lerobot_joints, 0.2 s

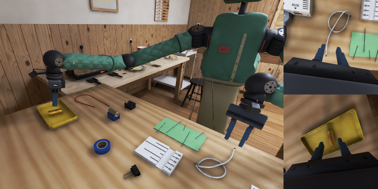R joints 59 48 -33 59 -130 93 24, 945 -713 76, 18 -9 -98, -47 -88 0, 46. L joints 57 36 -60 114 -128 93 46, 767 78 69, 36 -12 -93, -31 -95 1, 36. Torso joints 607. Camera 1294 -16 447, -78 -44 -44, -50 87 2
{"right_j1.pos": 58.8, "right_j2.pos": 47.6, "right_j3.pos": -33.3, "right_j4.pos": 58.9, "right_j5.pos": -130.0, "right_j6.pos": 93.2, "right_j7.pos": 23.8, "right_grip.pos": 42, "left_j1.pos": 57.2, "left_j2.pos": 35.9, "left_j3.pos": -59.6, "left_j4.pos": 113.7, "left_j5.pos": -127.9, "left_j6.pos": 92.7, "left_j7.pos": 46.2, "left_grip.pos": 33, "t1.pos": 606.5}

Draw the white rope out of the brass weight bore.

{"right_j1.pos": 60.4, "right_j2.pos": 48.8, "right_j3.pos": -33.3, "right_j4.pos": 61.4, "right_j5.pos": -129.2, "right_j6.pos": 96.5, "right_j7.pos": 24.8, "right_grip.pos": 42, "left_j1.pos": 59.3, "left_j2.pos": 36.2, "left_j3.pos": -58.0, "left_j4.pos": 115.7, "left_j5.pos": -125.1, "left_j6.pos": 95.8, "left_j7.pos": 47.2, "left_grip.pos": 33, "t1.pos": 606.4}
